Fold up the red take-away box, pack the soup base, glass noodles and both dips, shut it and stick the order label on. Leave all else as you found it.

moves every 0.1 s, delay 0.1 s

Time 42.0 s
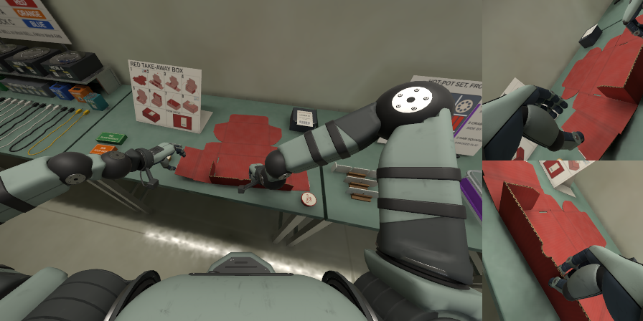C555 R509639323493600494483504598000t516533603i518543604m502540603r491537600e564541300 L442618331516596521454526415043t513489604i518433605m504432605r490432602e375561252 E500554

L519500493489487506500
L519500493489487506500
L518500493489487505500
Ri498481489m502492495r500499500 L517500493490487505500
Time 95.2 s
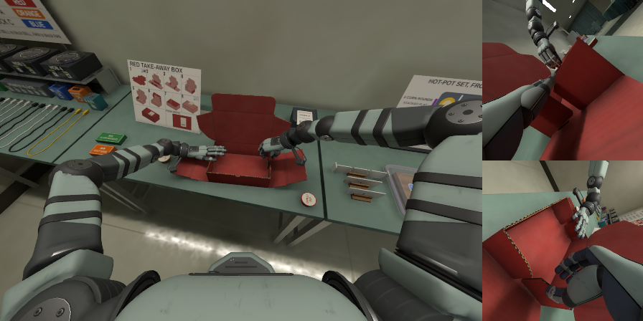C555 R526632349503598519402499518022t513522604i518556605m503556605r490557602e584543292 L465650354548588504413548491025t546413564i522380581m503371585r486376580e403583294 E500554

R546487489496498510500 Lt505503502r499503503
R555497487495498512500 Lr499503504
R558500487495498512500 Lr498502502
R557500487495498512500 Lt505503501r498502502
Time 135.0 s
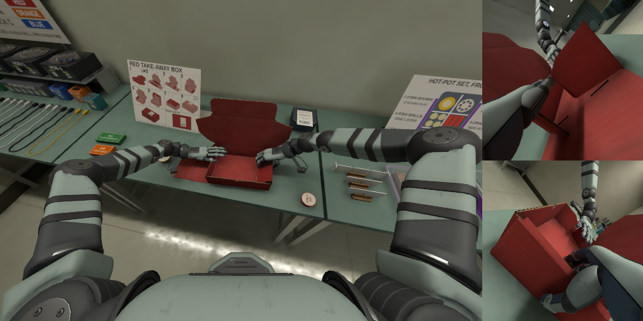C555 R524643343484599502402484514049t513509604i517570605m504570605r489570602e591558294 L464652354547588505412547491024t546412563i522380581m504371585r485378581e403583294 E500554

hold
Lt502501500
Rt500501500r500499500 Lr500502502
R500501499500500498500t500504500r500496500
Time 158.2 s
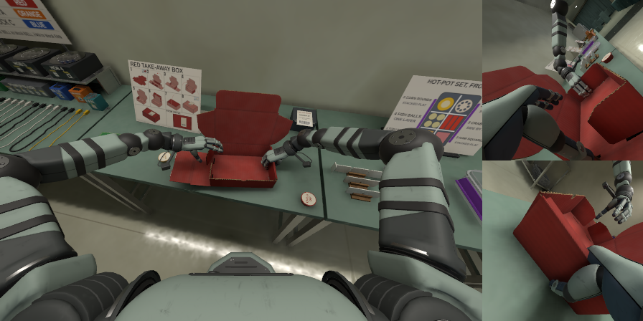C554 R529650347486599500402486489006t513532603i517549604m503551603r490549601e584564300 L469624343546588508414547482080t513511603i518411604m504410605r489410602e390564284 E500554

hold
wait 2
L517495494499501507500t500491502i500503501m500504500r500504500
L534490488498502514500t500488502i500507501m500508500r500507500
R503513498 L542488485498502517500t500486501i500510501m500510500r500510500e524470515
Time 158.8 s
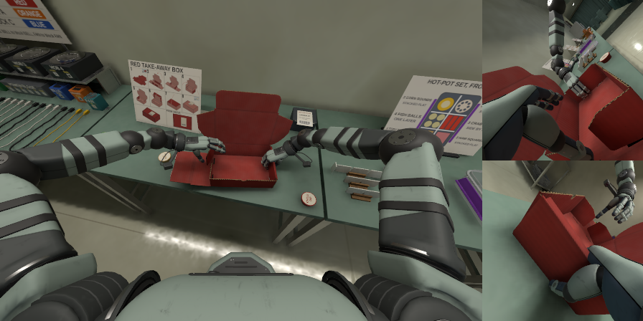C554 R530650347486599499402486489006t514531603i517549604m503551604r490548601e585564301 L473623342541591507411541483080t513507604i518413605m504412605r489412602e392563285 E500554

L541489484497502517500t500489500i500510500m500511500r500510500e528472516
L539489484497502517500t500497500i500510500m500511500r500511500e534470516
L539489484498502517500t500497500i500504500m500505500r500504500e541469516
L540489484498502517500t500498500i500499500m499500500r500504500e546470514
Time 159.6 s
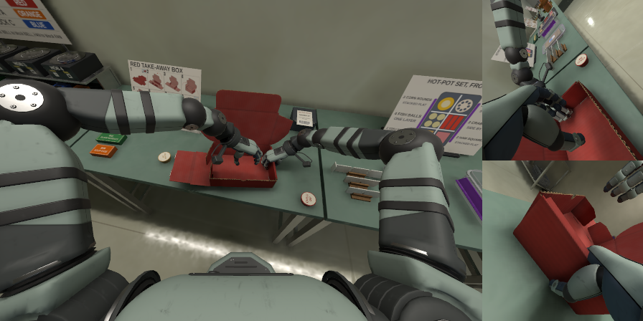C554 R529650347486599500402486489006t514532603i517549604m503551604r490549601e584564301 L504616329494600500401494487052t512491605i518426605m504426605r489427602e424538297 E500554

L533518498499500503500
L530521500m500501500
L527521501
L517513501
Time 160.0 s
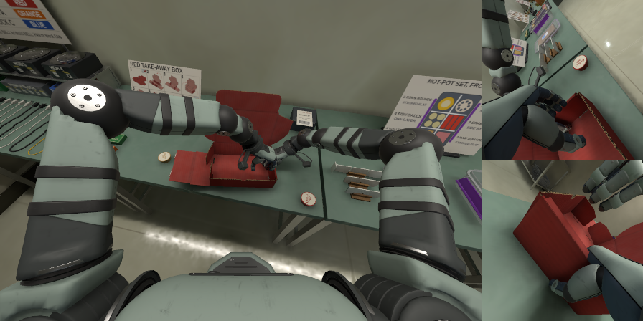C555 R529650347486599500402486489006t514532603i517549604m503551604r490549601e584564300 L518624327489599498401489488053t512493605i518428605m504427605r489428602e441540301 E500554

L506505500
hold
hold
hold
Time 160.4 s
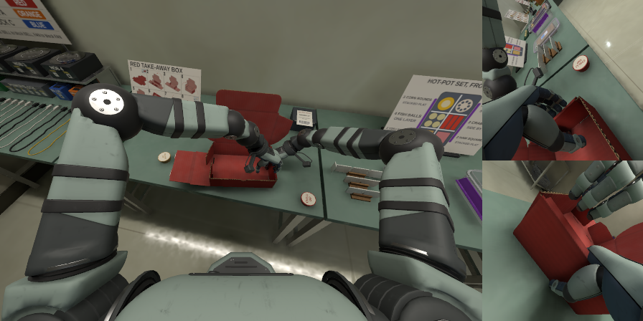C555 R529650347486599500402486489006t514532603i517549604m503551604r490549601e584564300 L521626327489599499401489488053t512493605i518428605m504428605r489428602e445543302 E500554

hold
L499500502
L499501503
L499501503
hold
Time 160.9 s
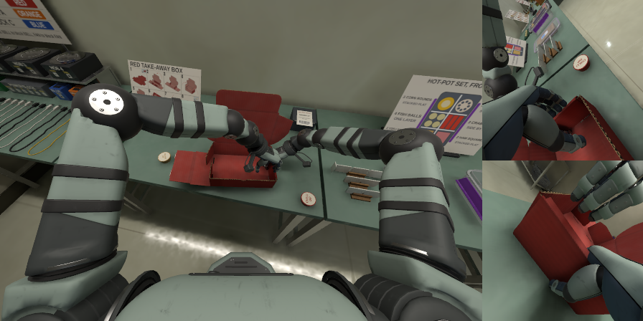C555 R529650347486599500402486489006t514532603i517550604m503551604r490549601e584564300 L521626328490599499401489488053t512493605i518428605m504428605r489428602e445543302 E500554

hold
L501505500
L503509500
L503509501
L501507501
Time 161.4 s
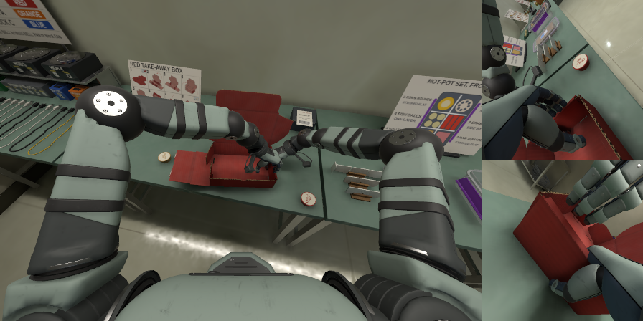C554 R529650347486599500402486489006t514532603i517550604m503551604r490549601e584564300 L522628328489599499401489488053t512493605i518428605m504428605r489428602e446544303 E500554

L500507501
L500507500e499507503
L500506500
L499508500500500500500
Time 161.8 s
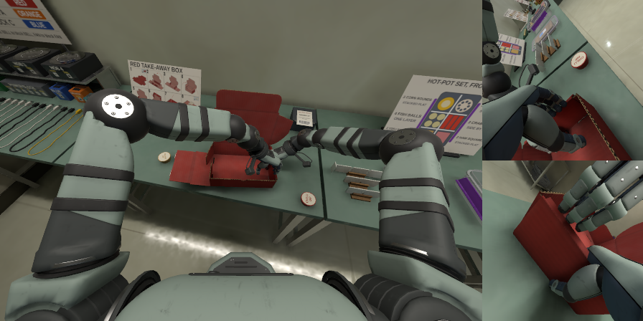C554 R529650347486599500402486489006t514532603i517550604m503551604r490549601e584564300 L522630328490599499401490488052t512493605i517429605m504428605r489428602e446546304 E500554

Li500498500
Li500497500
hold
Li500496500
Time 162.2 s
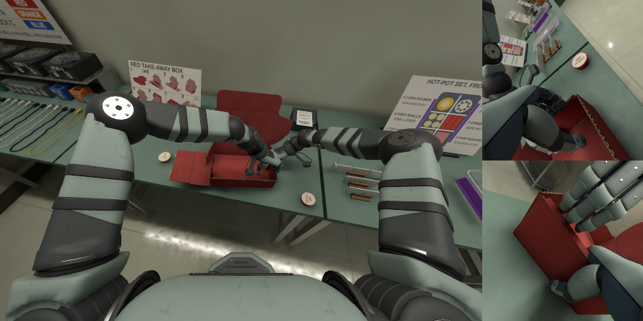C554 R529650348485599500402485489006t514532603i517550604m503551604r490549601e584565301 L523631329492600499401492488051t512493605i517430605m504429605r489428602e446547304 E500554

Lm500499500
hold
Li500495501
Lm500499500
Rt501513495i500494498
Rt502524488i499487495m500496498r500498500 Li501494500
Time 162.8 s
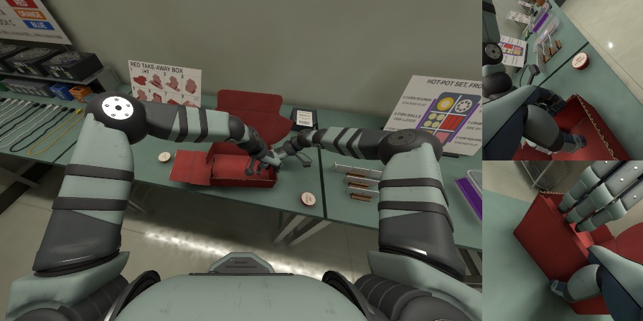C554 R529650348485599500402485489006t514532603i517550604m503551604r490549601e584565301 L523631329492600499401492488052t512493605i517430605m504428605r489428602e446547304 E500554

Rt504533480i499481491m501493497r500497499
Rr500496499
Rt505533480i499480491m500493498
Li500494500
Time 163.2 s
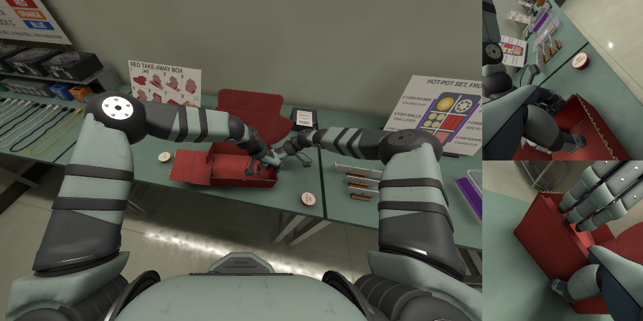C554 R529650348485599500402485489004t514533603i518549604m504549603r490548601e584565301 L522631329492600499401492488052t512493605i518429606m504428605r489428602e445547304 E500554

Rm500494497r500496498
R501512497499500497500 L498508500
R501512497499500496500
R501512497499500495500 L498509500
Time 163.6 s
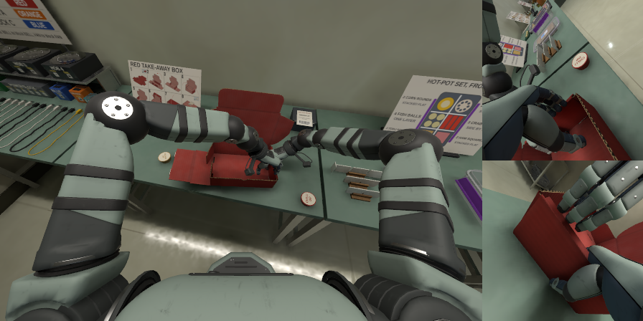C554 R529650348486599500402486489003t514533603i519549604m504549603r489548601e584565301 L522631329492600499401492488053t512493605i518429606m504428605r489428602e445547304 E500554

R501511497499500495500 L499510500
R501511497499500495500 Li499493499
R501511497499500495500 L499511500
R501511497499500495500
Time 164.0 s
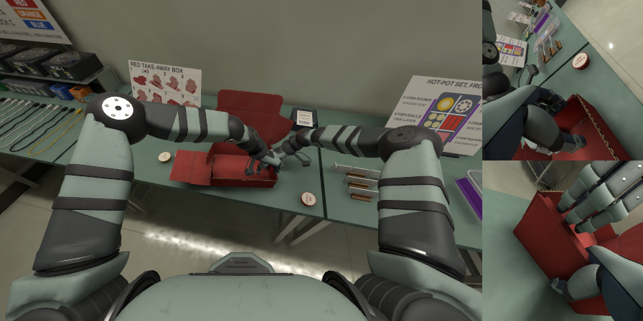C554 R529650348490600500401491489003t515533603i519549604m504549603r489547601e583563301 L523631329492600499401492488052t512493605i518430605m504428605r489428602e446547304 E500554

R501510497499500495500 Li499491500
R501510497499500496500
Lm500499501
Li499490501
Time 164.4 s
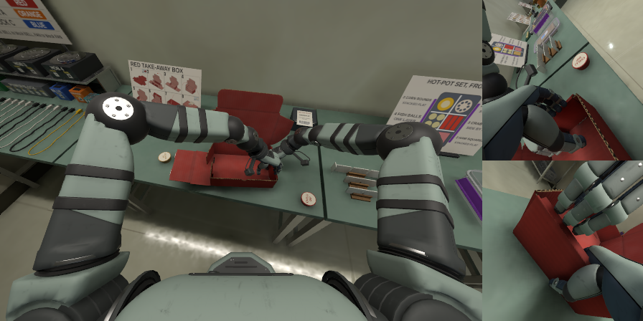C554 R529650348495600500401495489004t515532603i519548604m504548603r489547601e581561302 L523631329493600499401493488052t512493605i518430605m503428605r489428602e446547304 E500554

hold
Li499491500
hold
hold
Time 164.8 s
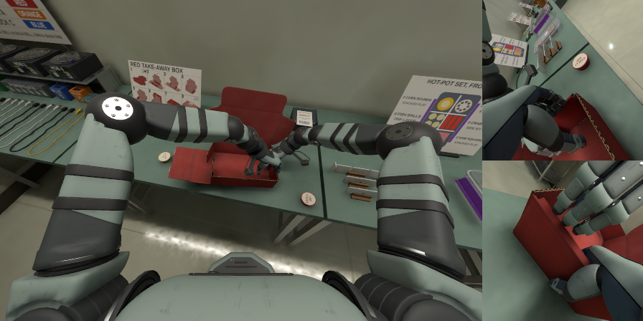C554 R529650348495600500401495489004t514532603i519548603m504548603r489547601e581561302 L523631329493600499401493488054t512493605i518427606m503427606r489428602e445547304 E500554

L498498500
L495485500
L486477502501499499500i499494500
L471477503502498495500i500503500
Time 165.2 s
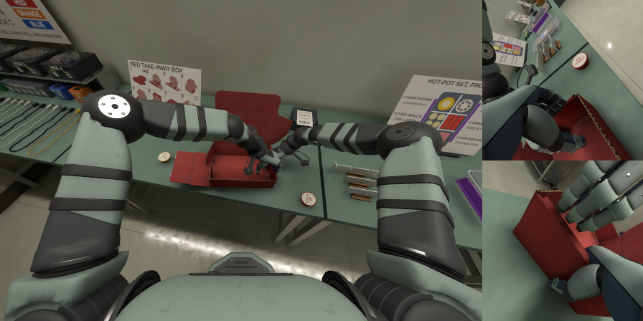C555 R529650347495600500401495489003t515533603i519548604m504548603r489547601e581561301 L522628328491600499401491488056t512493605i517422605m503427606r489428602e445545303 E500554

R502509497500501498500 L457484505502497491500i501507500
R502508497500501497500 L450490508502497489500e438507489
R502507497 L447495509501497488500i500503500
R502505497499500498500 L447498509501497488500
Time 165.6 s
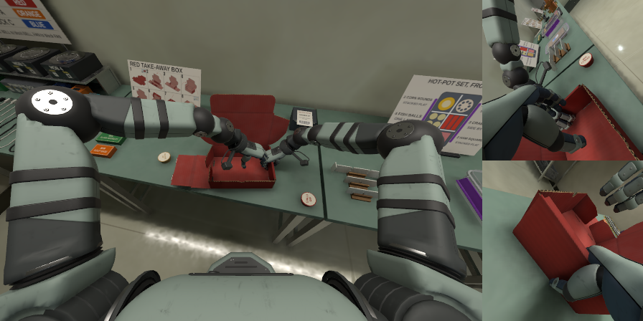C555 R529650347497600501401497490003t515533603i519549604m504549603r489548601e580560301 L506621330503600502401503484054t513494605i518426605m503427606r489428602e424543298 E500554

R502504497499500498500 L448501509502497487500i500501500
R501503497500500498500 L449504511503497486500
L449508512503498485500
L450510513503498484500
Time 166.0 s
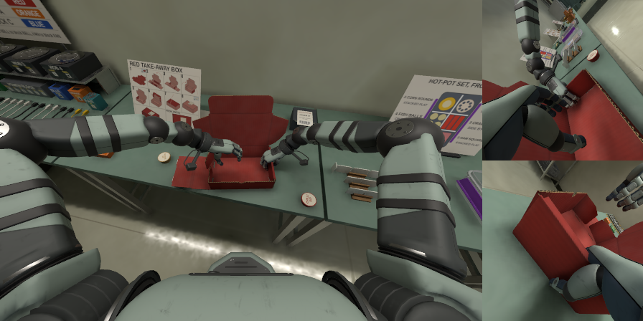C555 R529650346500600500401500490003t515533603i520549604m504549603r489548601e579558300 L485621334522597505405523480053t513494605i518428605m503427606r489428602e401551288 E500554

L450512513502498484500
L454511512502498486500
L471507507502499491500e488521490
L490502502
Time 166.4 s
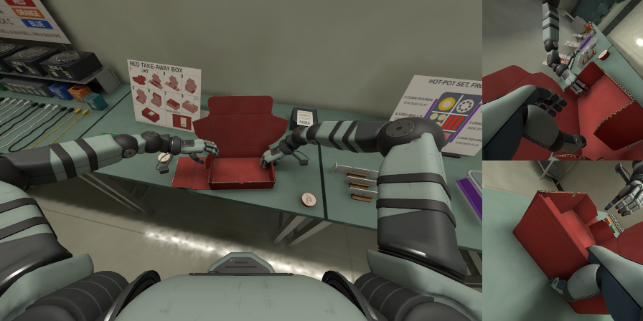C555 R529650346500600500401500490003t515533603i520549604m504549603r489548601e580558300 L465625340543590509413544479053t513494605i518428605m503427606r489428602e388563279 E500554

hold
hold
hold
hold
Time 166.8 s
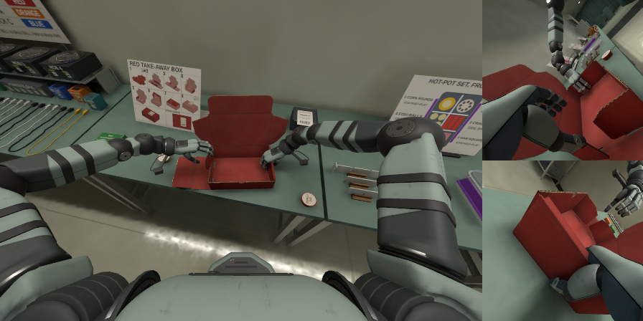C555 R529650346500600500401500490003t515533603i520549604m504549603r489548601e579558300 L463626341546588510414547479053t513494605i518428605m503427606r489428602e386565278 E500554

hold
L502499498
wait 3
Lt502499500i500498500
Lt521487500i501487498m500494501r500498500
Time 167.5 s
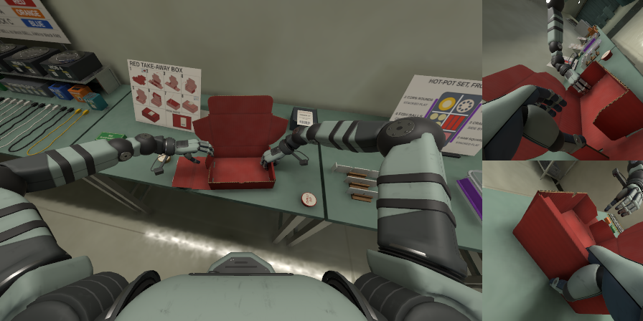C555 R529650346500600500401500490003t515533603i520549604m504549603r489548601e579558300 L463626340546588510414547479053t513494605i518428605m503427606r489428602e386565278 E500554

Lt541467491i502474493m500481501r499490499
Lt544449476i504462483m500462493r498471495
Lt522439463i504466480m500457484r496458483
Lt494447464m500469484r497465482
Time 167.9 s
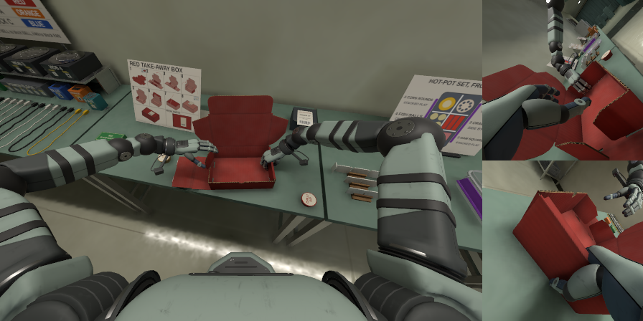C555 R529650346500600500401500490003t515533603i520549604m504549603r489548601e579558300 L463626340546588510414547479046t560456591i521395595m503398604r488407601e386565278 E500554

Lt484468478i501492492r498481486
Lt489488492i500497497m500492493r499492493
Lt494496498i500498497m500494494
Rt503528483i497484492m500495498r501497499 L501507498r500498498
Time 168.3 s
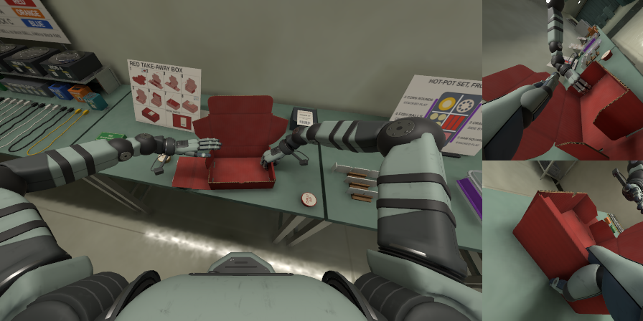C555 R529650346500600500401500490003t515533603i520549604m504549603r489548601e579558300 L463626340546588510414547479025t549414563i522380583m503374589r485379583e386565278 E500554

Rt502523488i497487495m500497499r501498500 L501524497498500500500
Rt501518491i499489496m500499499r500499500 L500539497497501499500t499500501i500501500
Rt502515494i501491497m500499500 L500545497497501499500t499499500i500501500
Rt502513495i500492498m500499500 L500541497498501500500i500498497
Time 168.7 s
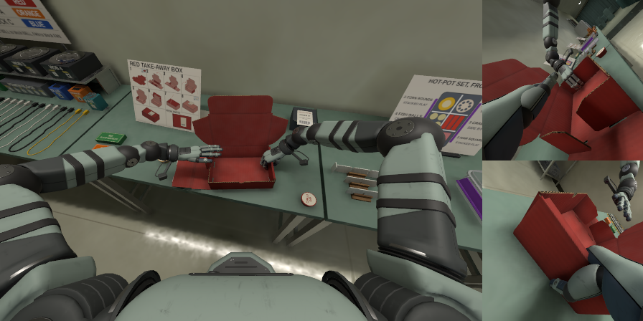C555 R529650346500600500401500490004t514533603i517549604m503550603r490548602e579558301 L463637340547588507415547478024t547413563i522383585m503371586r485378582e388569280 E500554

Rt501512495i500493498 L501530498
Rt501512496i500494498m501500500 L502520500500500500500t501500500
Rt501511496i500495498 L504513501t501500500
Rt501510496m500501500 L505510502
